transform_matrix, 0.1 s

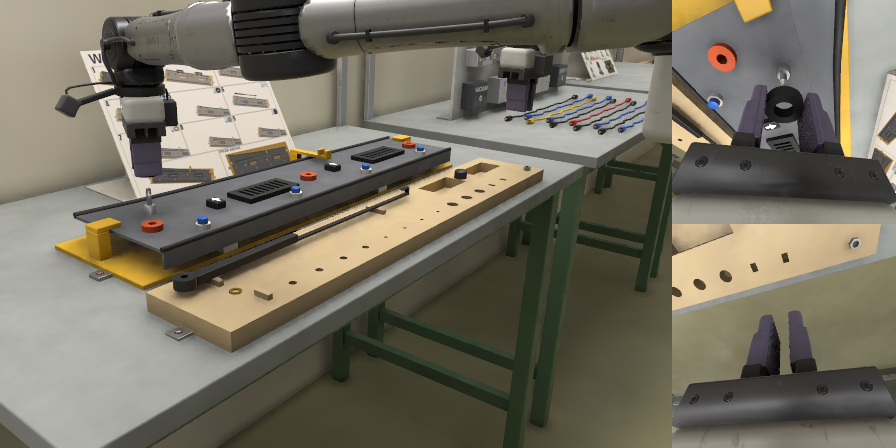R 431 -240 154, 0 0 -100, 0 -100 0, 13. L 690 402 101, 0 0 -100, 91 -42 0, 34. Base. Camera -137 873 344, 64 -69 -34, -73 -69 2
right matrix: 1.000 -0.001 -0.001 0.431 -0.001 -1.000 -0.001 -0.240 -0.001 0.001 -1.000 0.154; gripper: 0.013
left matrix: 0.422 0.906 0.002 0.690 0.906 -0.422 0.001 0.402 0.001 0.001 -1.000 0.101; gripper: 0.034
base: 0.000 0.000 0.000

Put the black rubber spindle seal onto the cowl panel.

right matrix: 1.000 -0.001 -0.001 0.430 -0.001 -1.000 -0.001 -0.240 -0.001 0.001 -1.000 0.153
left matrix: 0.422 0.906 -0.005 0.690 0.906 -0.422 -0.005 0.402 -0.007 -0.002 -1.000 0.077; gripper: 0.000
